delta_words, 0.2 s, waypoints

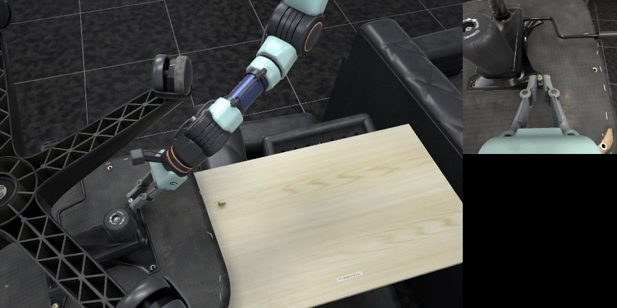R -211 741 367, -71 64 -31, -40 0 92, 11. Base. Camera 852, 0 84 55, 100 0 0

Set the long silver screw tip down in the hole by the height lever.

R down 3 tipaway 0 close 11
